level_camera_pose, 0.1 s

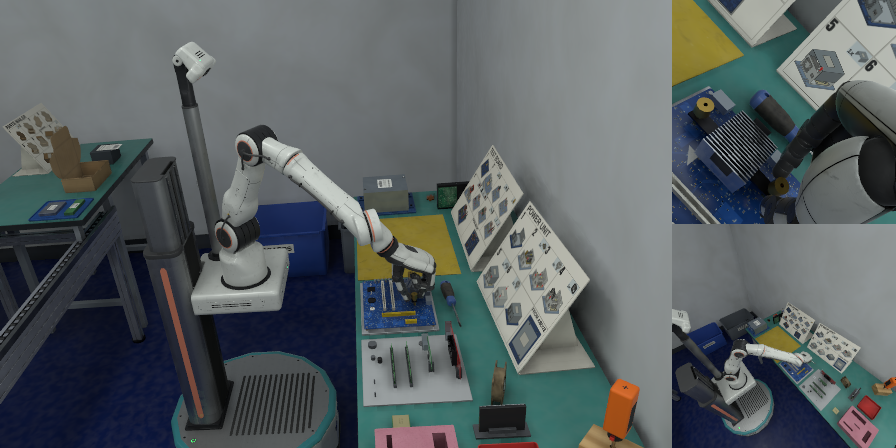R 138 997 1448, 0 100 -1, 97 1 26, 8, tips 21 45 177, 23 87 178, 9 64 99, -14 59 88, -31 58 79. Base. Camera 1048, -4 46 89, 100 9 0
R535749612500600499597501526008t500500500i500500500m500500500r500500500l500500500 B500500500

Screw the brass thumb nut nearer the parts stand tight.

R535749612500600499597501526002t485506500i514495500l501500499
